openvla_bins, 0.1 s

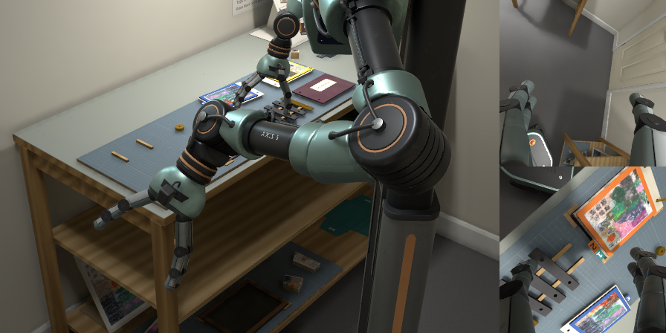R 35 -164 2021, -26 88 39, -94 -13 -33, 126, tips 0 -73 145, 12 72 146, -12 72 146. L -173 130 1154, -57 80 16, -78 -59 18, 126, tips 0 75 145, 12 -74 147, -12 -74 147. Base. Camera 1008, 1 -85 -53

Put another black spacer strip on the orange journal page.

130 127 131 118 142 135 255 128 128 128 128 128 128 128 128 128 128 128 128 128 128 128 255 128 128 128 128 128 128 128 128 128 128 128 128
